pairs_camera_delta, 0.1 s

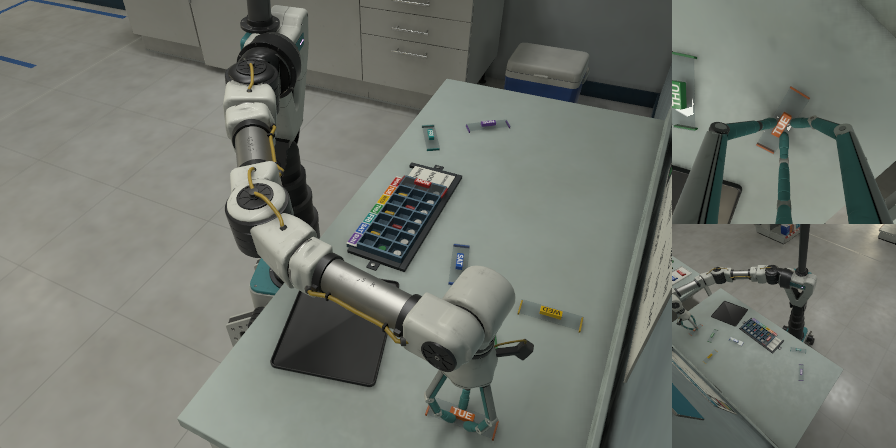R 204 315 929, 7 73 68, -41 64 -65, 20, tips 0 -19 200, 15 9 200, -11 6 200. Base. Camera 1744, -7 -73 -68

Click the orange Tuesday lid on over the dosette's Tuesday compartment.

position x=+0 y=+0 z=+0 grip=-6 thumb thumb_x=+0 thumb_y=+3 thumb_z=-1 index index_x=-3 index_y=-2 index_z=-1 middle middle_x=+3 middle_y=-2 middle_z=-1 | base forward=+0 left=+0 turn_left=+0.0
